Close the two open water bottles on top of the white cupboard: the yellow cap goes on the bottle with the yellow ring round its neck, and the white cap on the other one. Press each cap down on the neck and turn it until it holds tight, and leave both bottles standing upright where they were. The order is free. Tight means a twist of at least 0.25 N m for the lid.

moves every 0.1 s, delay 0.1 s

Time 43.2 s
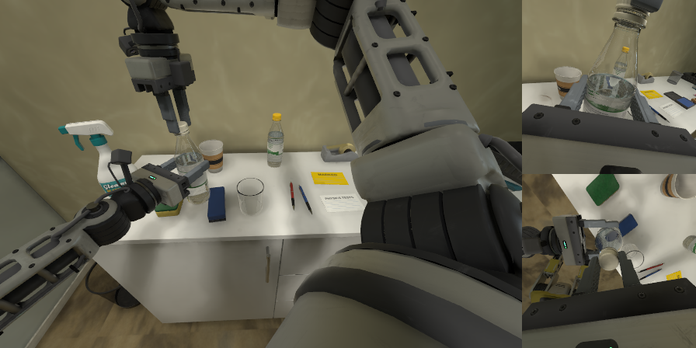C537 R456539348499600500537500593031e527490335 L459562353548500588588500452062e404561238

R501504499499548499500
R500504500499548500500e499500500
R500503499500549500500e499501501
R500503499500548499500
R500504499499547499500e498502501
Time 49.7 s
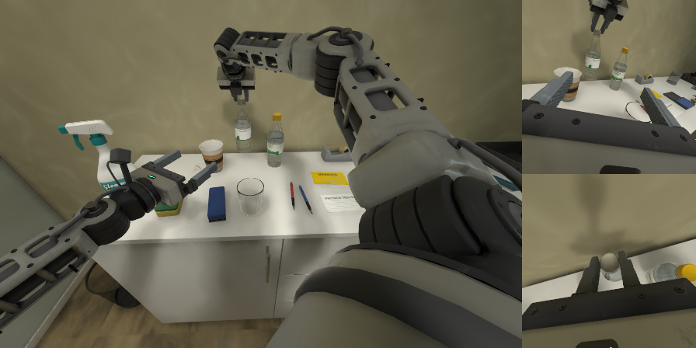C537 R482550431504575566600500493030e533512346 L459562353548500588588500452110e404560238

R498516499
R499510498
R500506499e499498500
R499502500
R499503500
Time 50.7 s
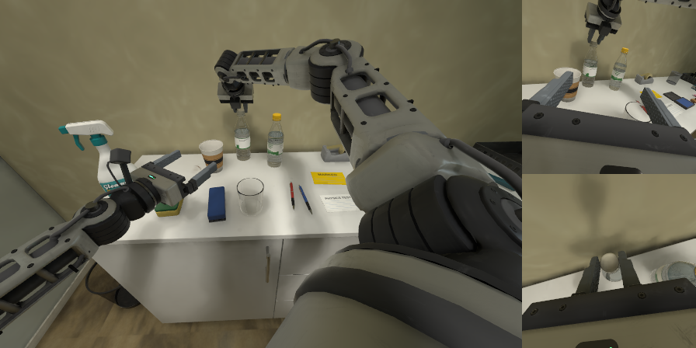C537 R482557432505574567600500494030e532513347 L459562353548500588588500452110e404560239

R500503500499500500540
hold
hold
hold
R500498500
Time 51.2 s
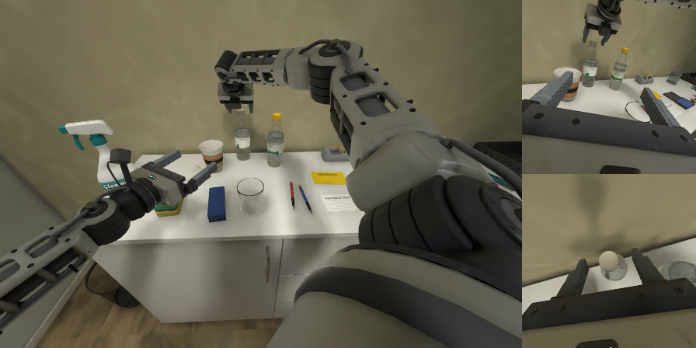C537 R482558432505574567600499494070e532513347 L459562353548500588588500452110e404560239

R500496500
R500487499
R500476499
R502469495
R505468487
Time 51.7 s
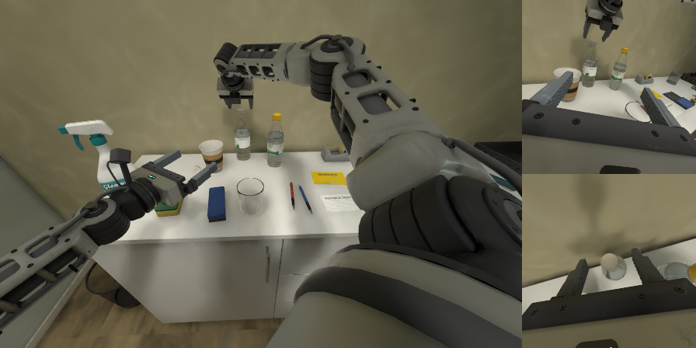C537 R482550431505574567600500494070e533510346 L459562353548500588588500452110e404560239

R509473476 L500500500
R513484465
R515494460
R515499460
R512501467
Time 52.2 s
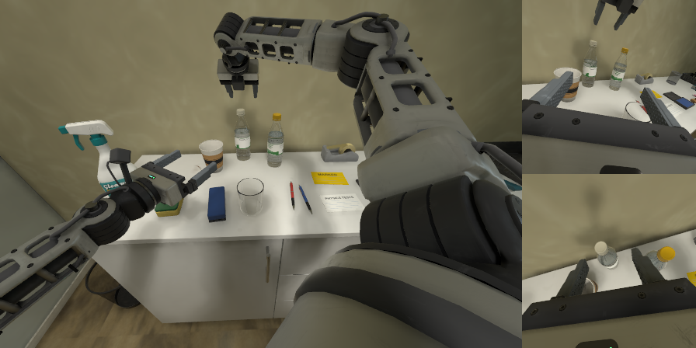C537 R487540417504574567600500494070e546506343 L459562353548500588588500452110e404560239

R508501477
R504501488
R502501495
hold
hold
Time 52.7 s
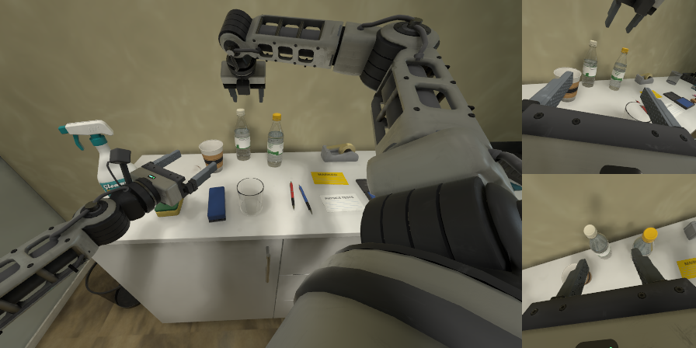C537 R491540406504574567600500494070e554507342 L459562353548500588588500452110e404560239

hold
hold
hold
hold
hold
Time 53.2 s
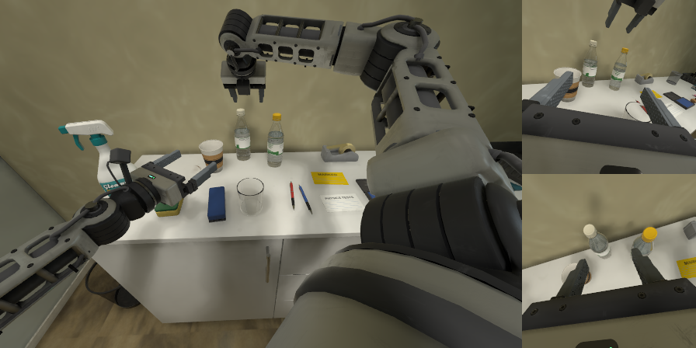C537 R491540406505574567600500494070e554507342 L459562353548500588588500452110e404560239

hold
hold
hold
hold
hold
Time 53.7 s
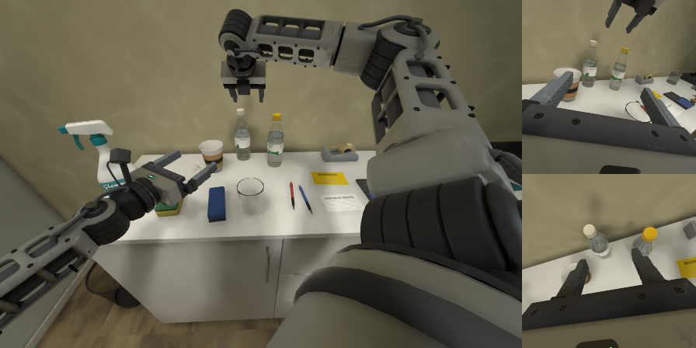C537 R491540406505574567600500494070e554507342 L459562353548500588588500452110e404560239

done
